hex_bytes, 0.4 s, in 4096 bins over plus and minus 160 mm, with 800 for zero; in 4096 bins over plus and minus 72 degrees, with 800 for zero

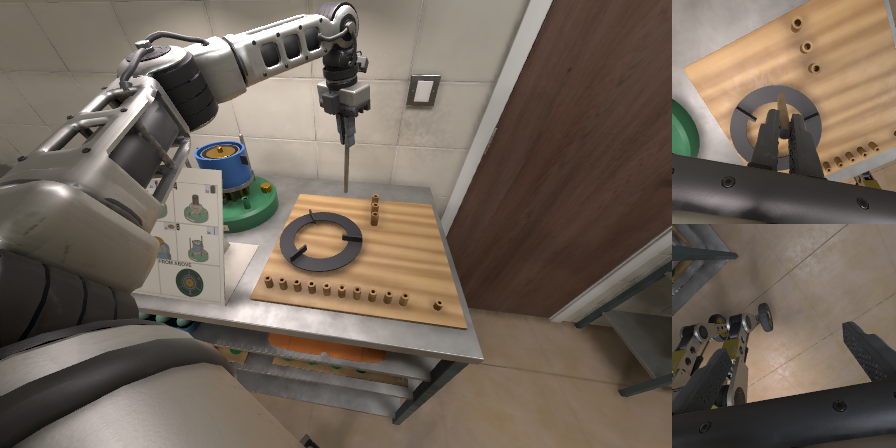R 432 266 -115, 0 100 0, 84 0 -54, 110. L 28 203 544, 13 98 12, 68 0 -73, 11. Base. Head 33 41. Camera 479, 0 66 75, 100 0 0

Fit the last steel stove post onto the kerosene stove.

8008008008008008000004CF4CF79A7A48009C0F21800800800800800
